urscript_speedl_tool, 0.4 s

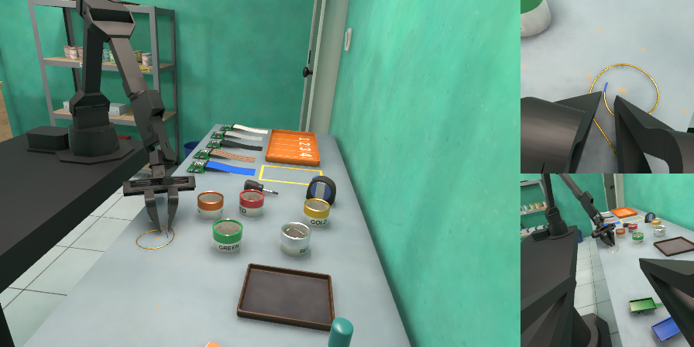R -303 186 158, 24 29 93, 97 -9 -22, 66. L -177 396 588, 22 75 -62, -94 -1 -35, 15. Camera 407, 3 40 91, 100 -7 0

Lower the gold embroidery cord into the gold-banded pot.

speedl(in_tool([0.000, 0.000, 0.000, 0.00, 0.00, 0.00]), a=5) # right
rq_move(0) # right
speedl(in_tool([0.001, -0.006, 0.002, 0.02, 0.02, 0.00]), a=5) # left
rq_move(240) # left
